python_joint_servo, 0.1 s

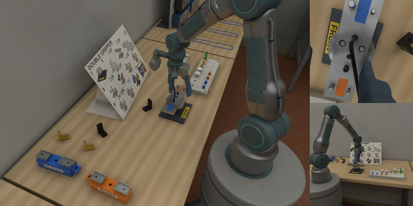R joints 16 17 121 1 41 60, 454 -120 971, 0 1 -100, 98 22 1, 72. Torso joints 174. Base. Camera 11 661 1695, 42 -61 -67, -81 -59 3
arm.servo_j([0.283, 0.303, 2.114, 0.017, 0.721, 1.055])
arm.gripper.move(0.072)
torso.move(0.174)
base.move(0.000, 0.000, 0.000)

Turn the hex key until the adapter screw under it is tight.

arm.servo_j([0.347, 0.249, 2.200, 0.007, 0.688, 0.997])
